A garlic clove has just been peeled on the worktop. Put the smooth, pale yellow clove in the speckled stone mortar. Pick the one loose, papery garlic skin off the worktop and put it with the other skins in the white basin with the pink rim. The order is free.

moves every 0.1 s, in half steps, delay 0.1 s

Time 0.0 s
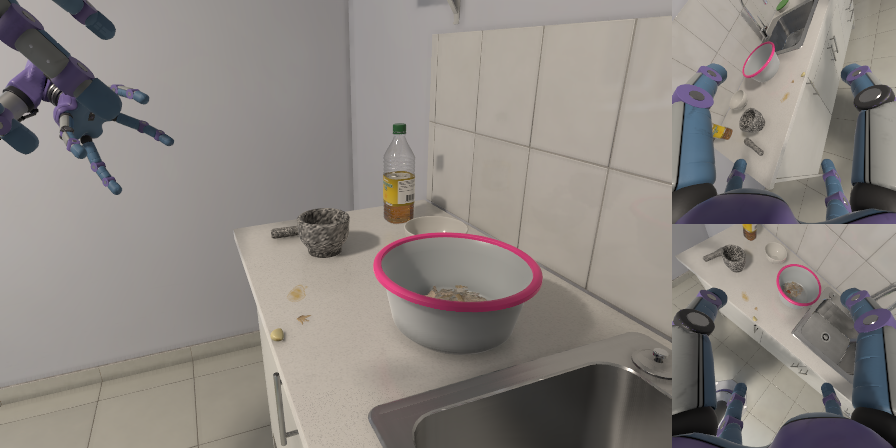C522 R447501357552573545537528411195t500390679i609500679m500609679r391500679 L390544480577550460459490409196t500610679i610500679m500390679r390500679

hold
Ri503500499r497500499
Ri513500494r487500494
Ri523500489r477500489
Ri526500486r474500486
Ri521500486r479500486
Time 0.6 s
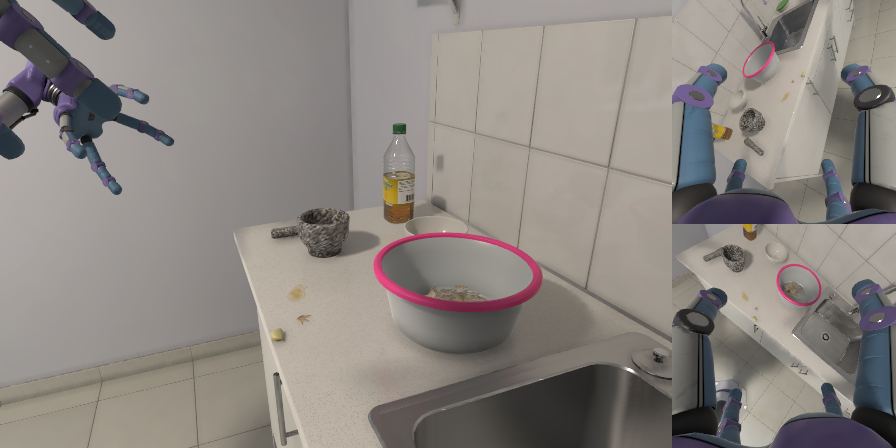C522 R447501357552573544537528411195t500390679i631500669m500609679r369500669 L390544480577550460459491409196t500610679i610500679m500390679r390500679

Ri514500489r486500489
Ri505500495r495500495
Ri505500496r495500496
Ri505500496r495500496
hold
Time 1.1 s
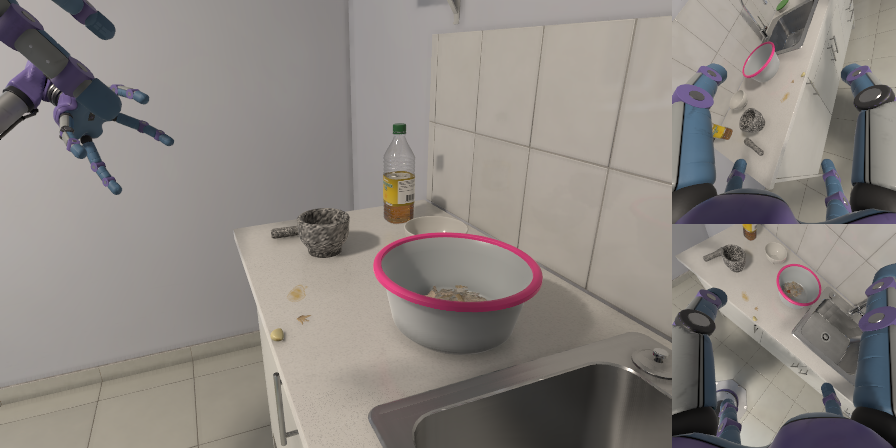C522 R447501357552573544537528411195t500390679i641500662m500609679r359500662 L390544480577550460459490409196t500610679i610500679m500390679r390500679

R500500504502500501500i504500496r496500496
R502502512504498502500
R505504519505498504500
R507508529507498505500
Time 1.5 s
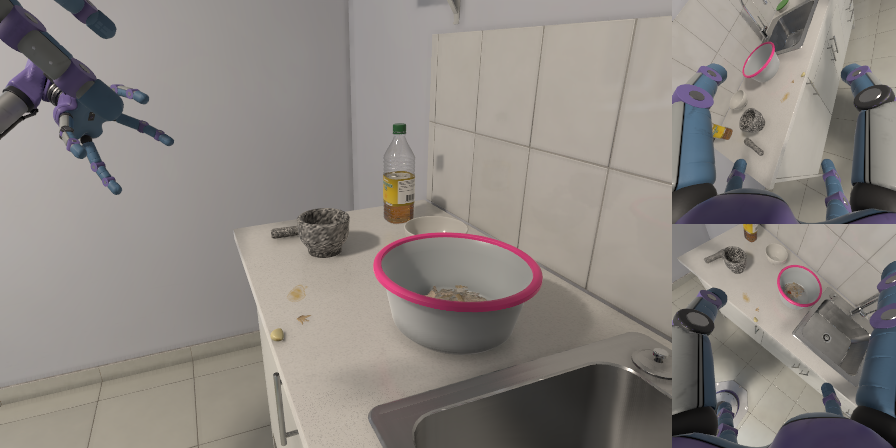C522 R448501358551573546538529412195t500390679i645500658m500609679r355500658 L390544480577550460459491409196t500610679i610500679m500390679r390500679

R507508535508498506500
R508510543511496509500
R508512547513496510500
R510516554514496513500
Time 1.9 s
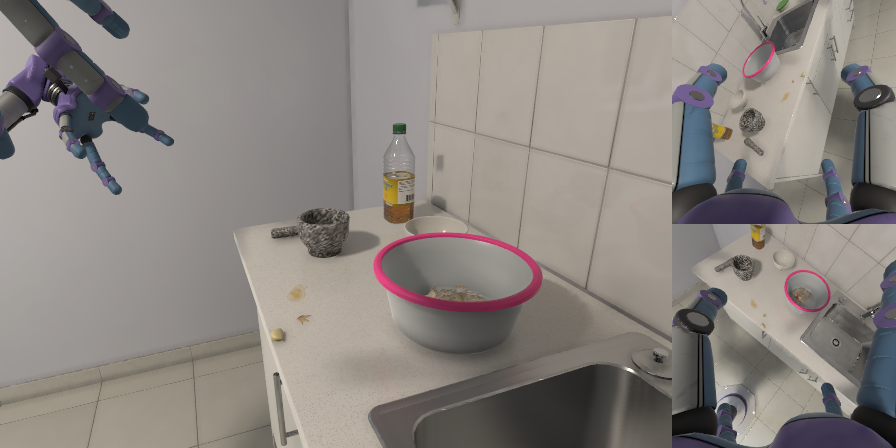C522 R449503367545573552537538415195t500390679i646500657m500609679r354500657 L390544480577550460459491409196t500610679i610500679m500390679r390500679

R508520558515498515500
R510524563517498516500
R509526567519498517500
R508530569520498519500
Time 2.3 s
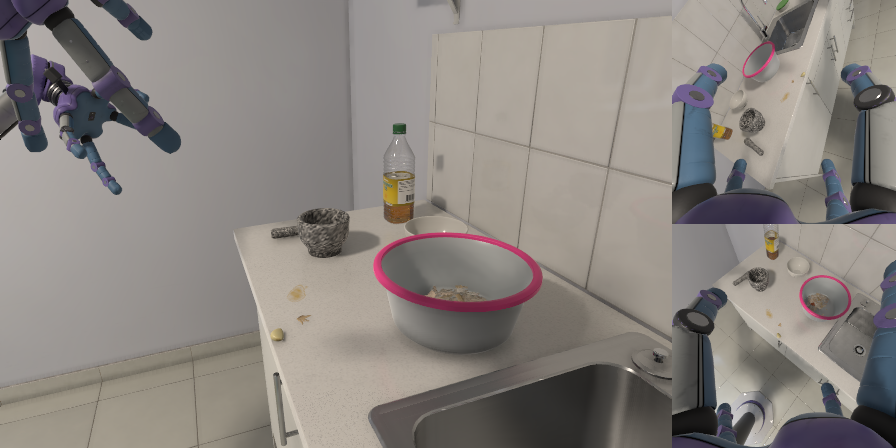C522 R451508380536571561534551421195t500390679i646500657m500609679r354500657 L390544480577550460459491409196t500610679i610500679m500390679r390500679

R510534569518500523500
R510538569519502526500
R506542568519502526500
R509546567519504526500
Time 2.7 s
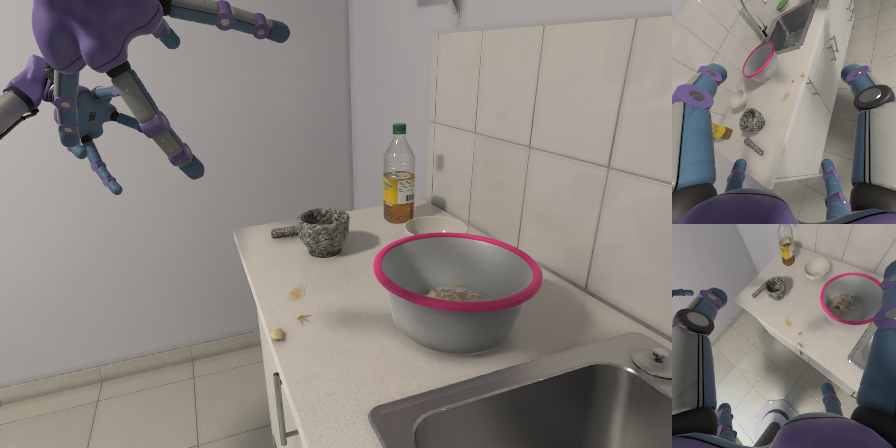C522 R452515394524567570523566429195t500390679i646500657m500609679r354500657 L390544480577550460459491409196t500610679i610500679m500390679r390500679

R509550565519506528500
R507552560518506529500
R507556555518506529500
R509560551516508529500
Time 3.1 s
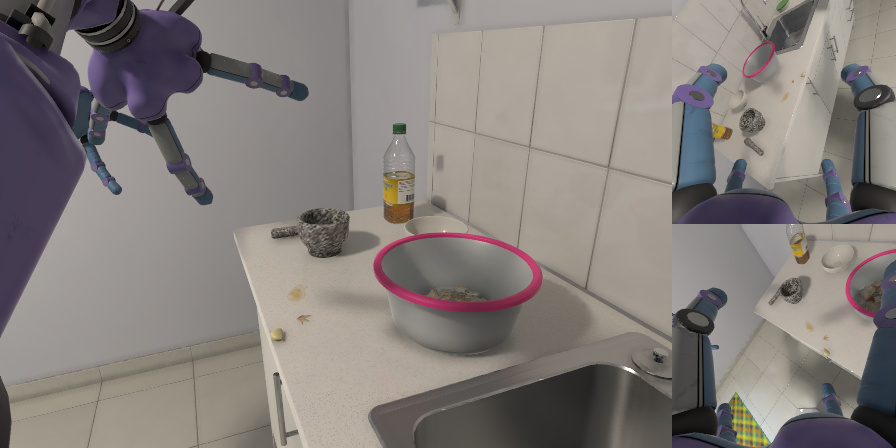C522 R454526408513561578504578438195t500390679i646500657m500609679r354500657 L390544480577550460459491409196t500610679i610500679m500390679r390500679

R507560544516508529500
R506560542513510530500
R507558535512510527500
R504556532511510524500
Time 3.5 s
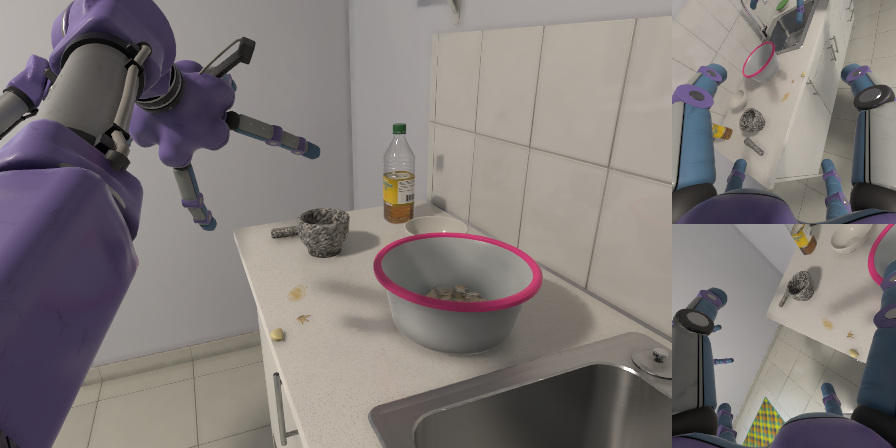C522 R455539418505555583482583447195t500390679i646500657m500609679r354500657 L390544480577550460459491409196t500610679i610500679m500390679r390500679

R505556524510510524500
R505552519508508521500
R504546517507508518500
R503540514506508516500
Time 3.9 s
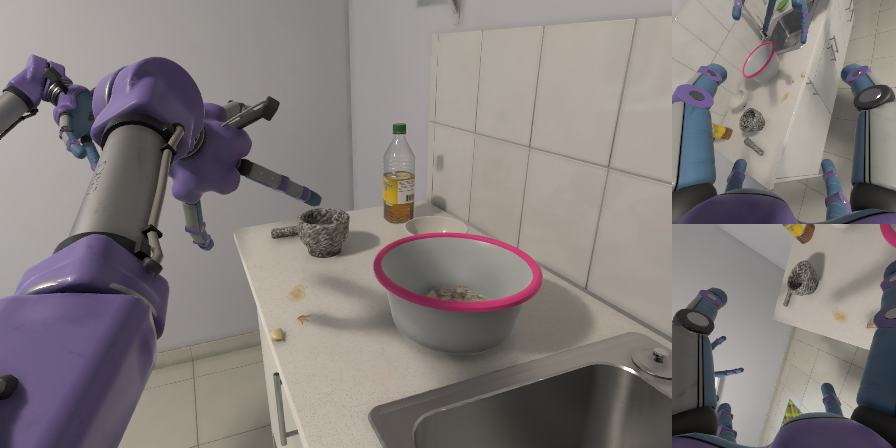C522 R456550423502550587465582454195t500390679i646500657m500609679r354500657 L390544480577550460459491409196t500610679i610500679m500390679r390500679

R502534510503506512500
R501528507502504510500
R500520504503504508500
R499512502
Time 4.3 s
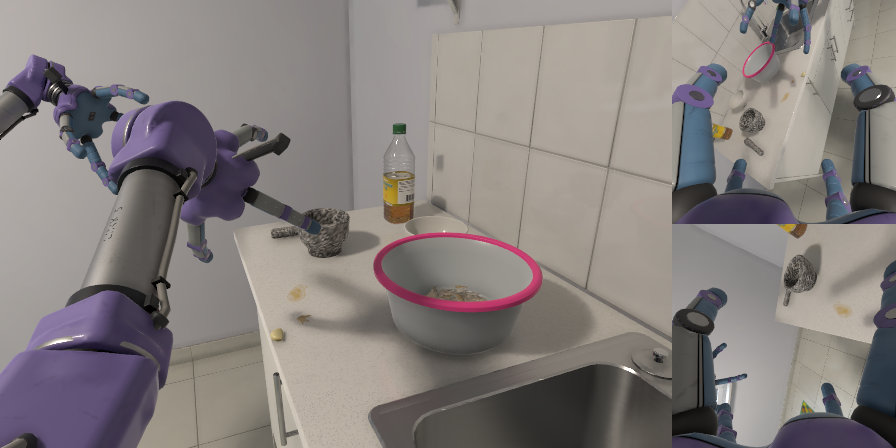C522 R456557425501547588456579458195t500390679i646500657m500609679r354500657 L390544480577550460459491409196t500610679i610500679m500390679r390500679

hold
hold
R500500500
hold
R502500501499500502500t500504500m500497500
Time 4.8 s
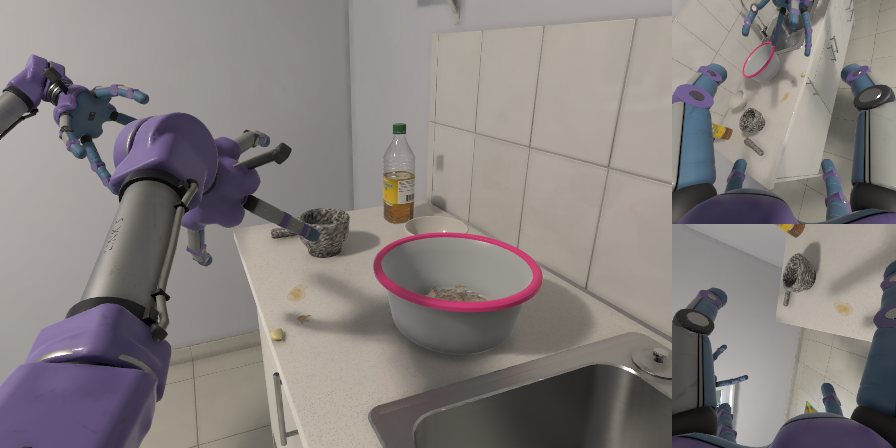C522 R456558425502547588455579459195t500390679i646500657m500609679r354500657 L390544480577550460459490409196t500610679i610500679m500390679r390500679

R508508501504496506500t500512500m500488500
R516520503509494510500t500512500
R524532499515492515500t500510500m500489500
R526538496518492519500t500506500m500489500
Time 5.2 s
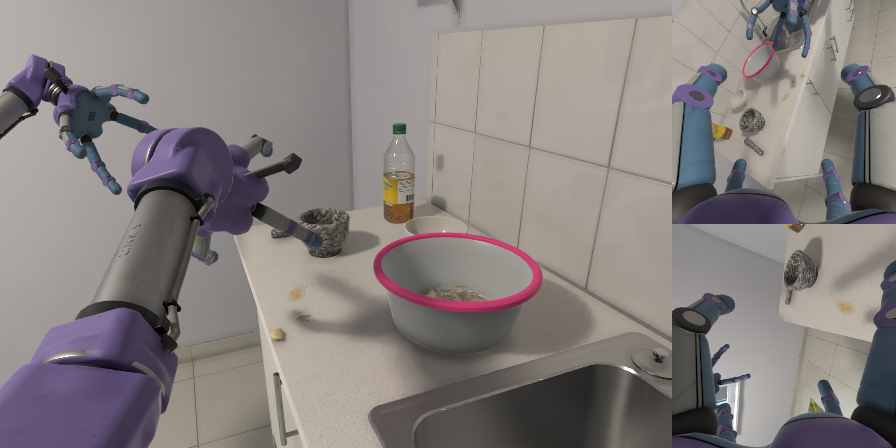C522 R459562426495542591451578462173t500404679i646500657m500597679r354500657 L390544480577550460459491409196t500610679i610500679m500390679r390500679

R525538491521496518500t500505500m500489500
R524538489521502518500t500505500m500489500
R521536487517506516500t500507500m500489500
R519534486516510513500t500507500m500489500
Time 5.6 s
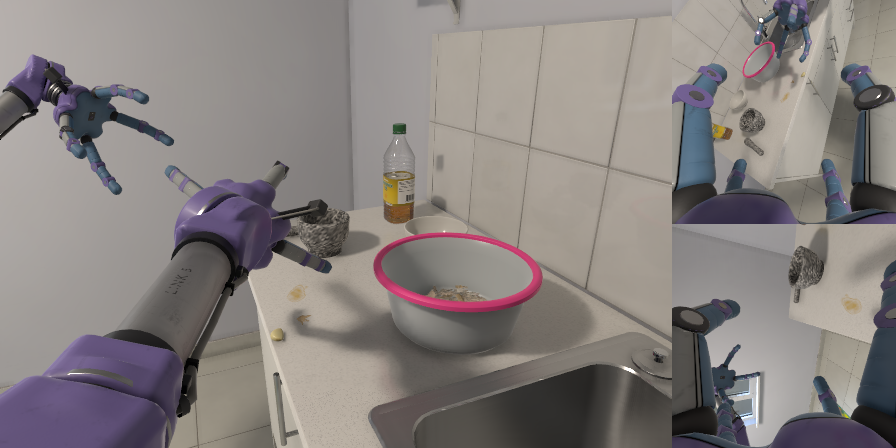C522 R464569424491527596441576473152t500411679i646500657m500583679r354500657 L390544480577550460459491409196t500610679i610500679m500390679r390500679

R517530486514512513500t500508500m500489500
R515526485511514511500t500508500m500489500
R514520488506516511500t500508500m500489500
R511516489506518511500t500508500m500488500
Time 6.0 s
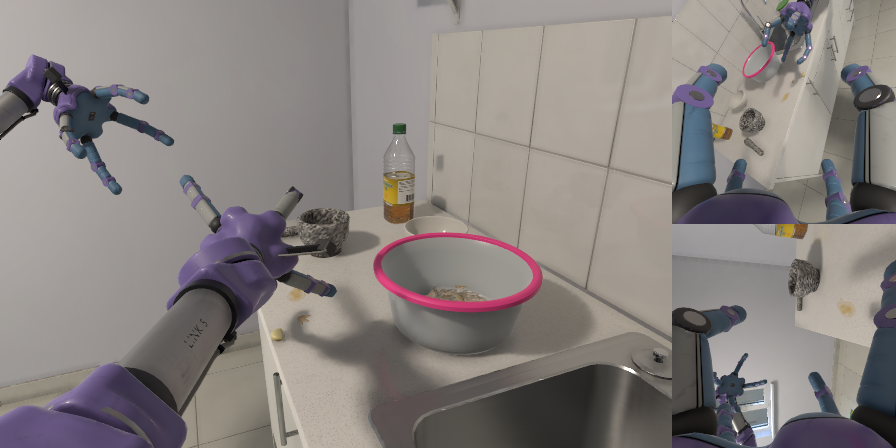C522 R467574421499519598432572485129t500421679i646500657m500570679r354500657 L390544480577550460459490409196t500610679i610500679m500390679r390500679

R508514491502516510500t500508500m500488500
R505510493499514508500t500508500m500488500
R505510498499514508500t500511500m500487500
R505512498497516507500t500512500m500487500
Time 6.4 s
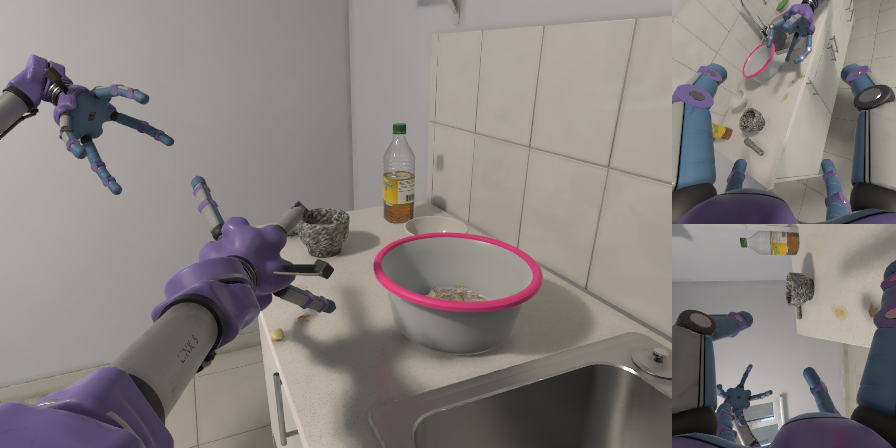C522 R469577419508518598426567494103t500432679i646500657m500555679r354500657 L390544480577550460459490409196t500610679i610500679m500390679r390500679

R505512498494518508500t500512500m500487495
R505514498491520511500t500513500m500487489
R503516497487520514500t500513500m500488486
R504518495483520514500t500513495m500489489
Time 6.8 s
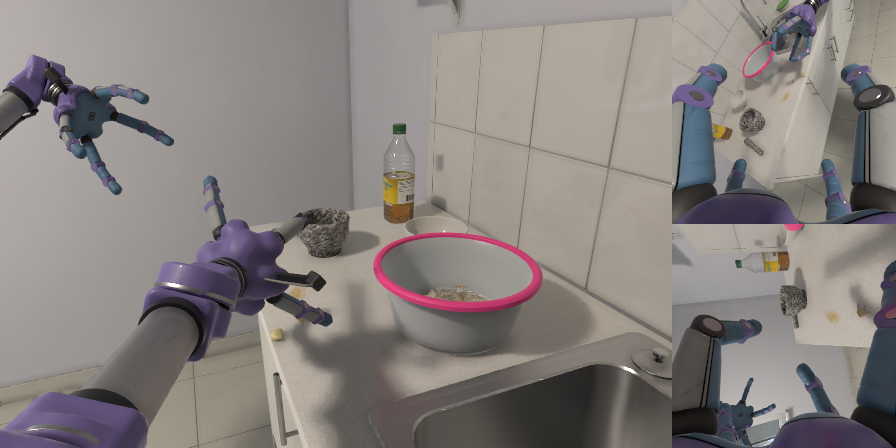C522 R471580419520525595421561500069t500449679i646500657m500537669r354500657 L390544480577550460459491409196t500610679i610500679m500390679r390500679

R503516497481520514500t500513489m500495494
R510518498478520515500t500511488m500496498
R512520498475520518500t500511489m500496499
R514520502472520519500t500509497i499500501m500495498r501500501
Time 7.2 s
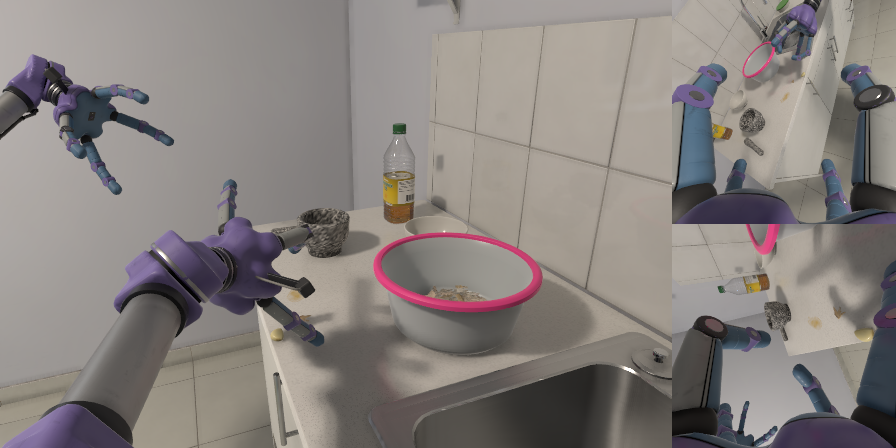C522 R473584418529542586415553503046t500465666i646500657m500531663r354500657 L390544480577550460459491409196t500610679i610500679m500390679r390500679

R513520505471518518500t500496504i500500501m500498500r500500501
R513518510471516518500t500497501
R514516513472514519500t500500496
R513516514472514519500t500505495
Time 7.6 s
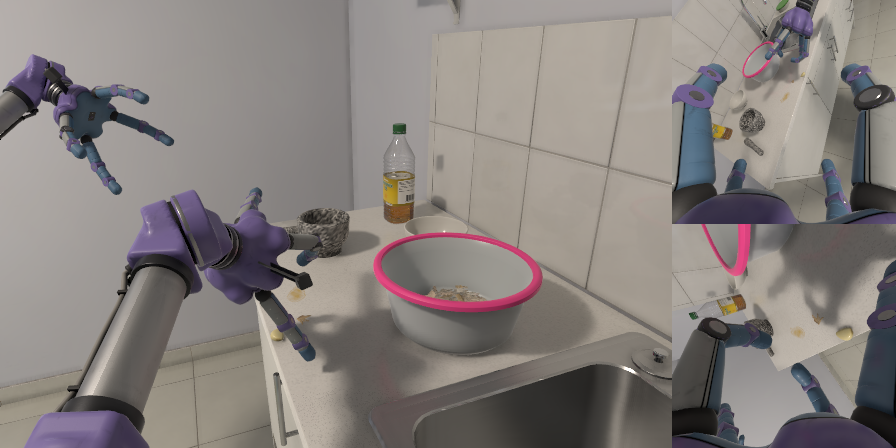C522 R476589419531562572409541503044t500466666i645500658m500529663r355500658 L390544480577550460459491409196t500610679i610500679m500390679r390500679

R514518519470514520500t500505497r499500499
R514518523468514519500
R513520525468514519500
R512524523468516519500t500501500i502500498
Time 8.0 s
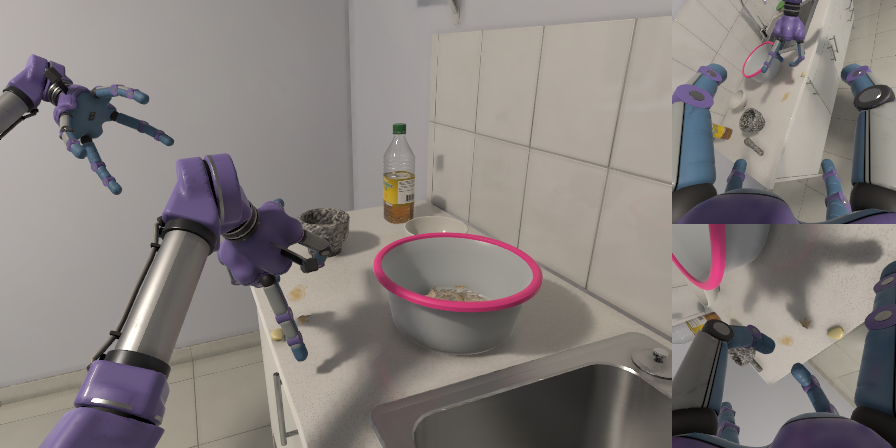C522 R478593423526580554404529503039t500470663i645500659m500529663r355500659 L390544480577550460459490409196t500610679i610500679m500390679r390500679

R512528523467516521500
R512530523468514519500
R513532521468514519500
R514538519466516518500
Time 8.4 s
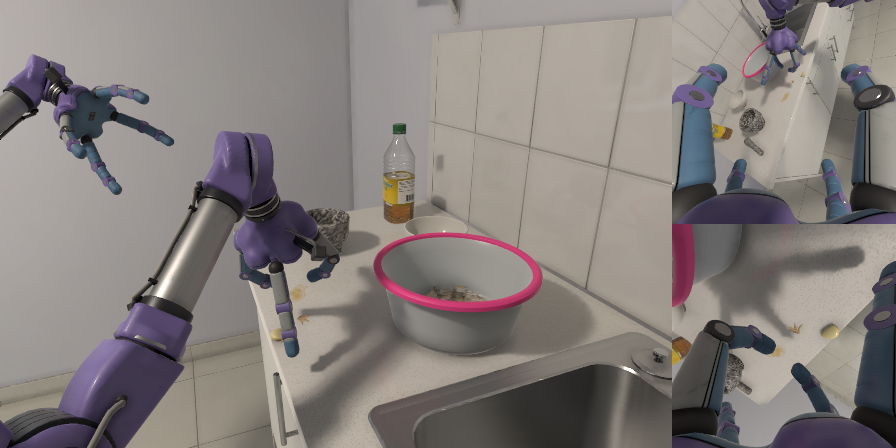C522 R480600427517593532401515507038t500471663i644500659m500529663r355500659 L390544480577550460459491409196t500610679i610500679m500390679r390500679

R511542520466516518500
R508544517469514517500
R506546511471514516500
R505542509477512514500
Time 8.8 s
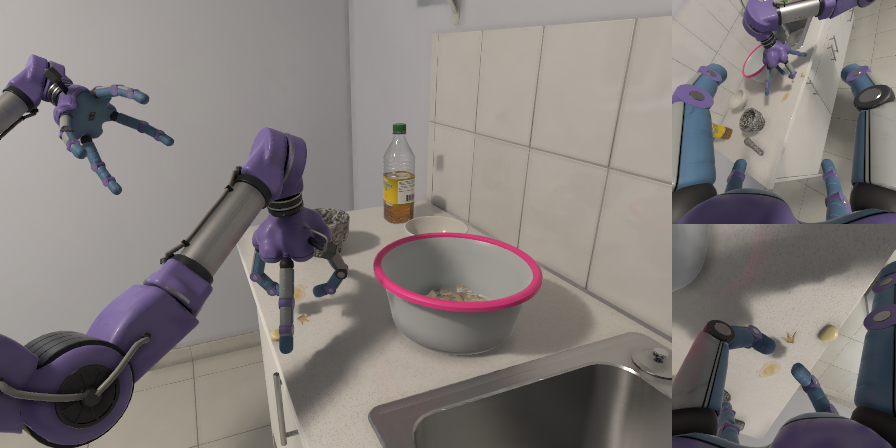C522 R481610429505600508401504514038t500471663i644500659m500529663r355500659 L390544480577550460459491409196t500610679i610500679m500390679r390500679

R502532505485510511500
R502518501491506505500
hold
R500502500500500500500
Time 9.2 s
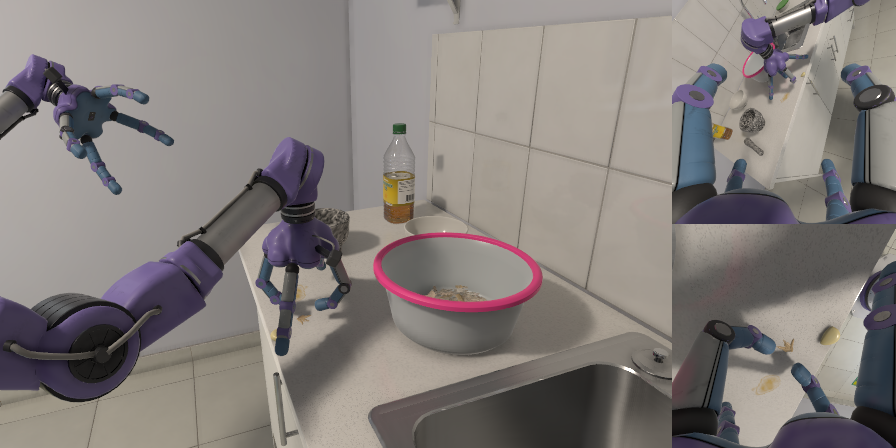C522 R482614430500600500402500518038t500471663i644500659m500529663r355500659 L390544480577550460459491409196t500610679i610500679m500390679r390500679

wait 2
R500502500
R499508497500502500500
R497512497
R496512498500502500500
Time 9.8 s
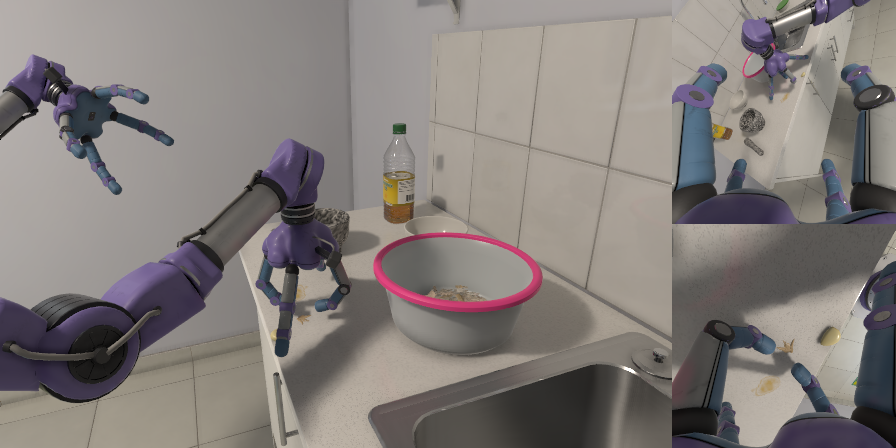C522 R481615430499600500402499519038t500471663i644500659m500529663r355500659 L390544480577550460459490409196t500610679i610500679m500390679r390500679

R496510498
R496510498500502500500
R496512498
R498512499500502500500
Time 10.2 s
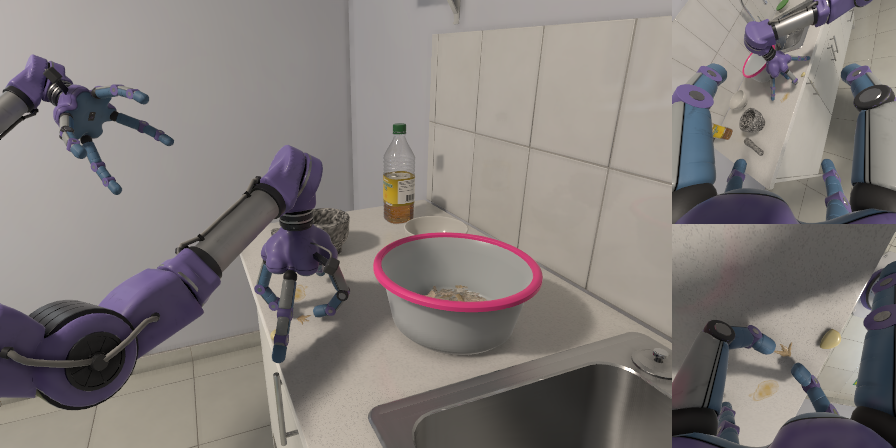C522 R481618429499600500402499520038t500471663i644500659m500529663r355500659 L390544480577550460459490409196t500610679i610500679m500390679r390500679

R500510500
R500510500
R498510499
R500512500
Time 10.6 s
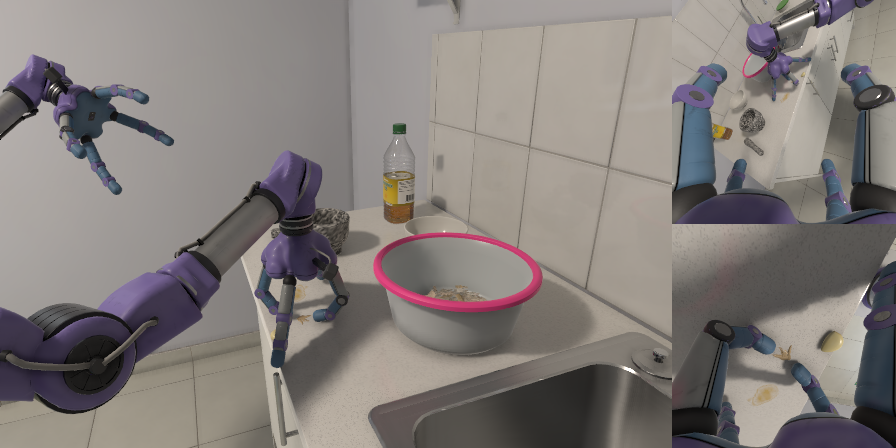C522 R480620429499600500402499521038t500471663i644500659m500529663r355500659 L390544480577550460459490409196t500610679i610500679m500390679r390500679

R500510500
R501512498
R500500500
hold
